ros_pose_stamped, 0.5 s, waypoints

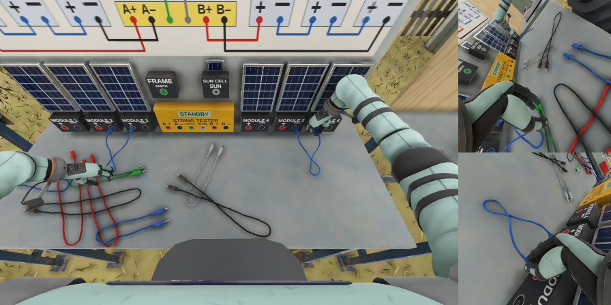R 554 -345 81, 12 -40 -91, 0 91 -41, 5, tips 14 32 103, 18 49 106, 5 51 106. L 341 403 91, 13 6 -99, -46 89 -1, 26, tips 13 -20 105, 18 -58 105, 3 -58 105. Base. Head 0 54. Camera 71 1 631, 57 0 -82, 0 -100 0
right_pose: {position: {x: 0.5542, y: -0.3446, z: 0.0814}, orientation: {x: -0.013, y: 0.977, z: -0.207, w: 0.060}}
right_gripper: {position: 0.0054}
right_thumb: {thumb_x: 0.0136, thumb_y: 0.0320, thumb_z: 0.1031}
right_index: {index_x: 0.0184, index_y: 0.0485, index_z: 0.1058}
right_middle: {middle_x: 0.0054, middle_y: 0.0515, middle_z: 0.1064}
left_pose: {position: {x: 0.3414, y: 0.4031, z: 0.0914}, orientation: {x: -0.237, y: 0.969, z: 0.013, w: 0.071}}
left_gripper: {position: 0.0258}
left_thumb: {thumb_x: 0.0126, thumb_y: -0.0200, thumb_z: 0.1046}
left_index: {index_x: 0.0178, index_y: -0.0584, index_z: 0.1054}
left_middle: {middle_x: 0.0032, middle_y: -0.0583, middle_z: 0.1049}
base: {forward: 0.0000, left: 0.0000, turn_left: 0.000}
head: {pan: -0.001, tilt: 0.944}

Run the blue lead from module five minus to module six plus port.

right_pose: {position: {x: 0.5491, y: -0.3391, z: 0.0933}, orientation: {x: -0.012, y: 0.977, z: -0.206, w: 0.060}}
right_gripper: {position: 0.0121}
right_thumb: {thumb_x: 0.0137, thumb_y: 0.0291, thumb_z: 0.1027}
right_index: {index_x: 0.0184, index_y: 0.0525, index_z: 0.1052}
right_middle: {middle_x: 0.0063, middle_y: 0.0541, middle_z: 0.1059}
left_pose: {position: {x: 0.3599, y: 0.3111, z: 0.1076}, orientation: {x: -0.325, y: 0.942, z: 0.020, w: 0.080}}
left_thumb: {thumb_x: 0.0128, thumb_y: -0.0201, thumb_z: 0.1046}
left_index: {index_x: 0.0177, index_y: -0.0586, index_z: 0.1054}
left_middle: {middle_x: 0.0032, middle_y: -0.0582, middle_z: 0.1050}
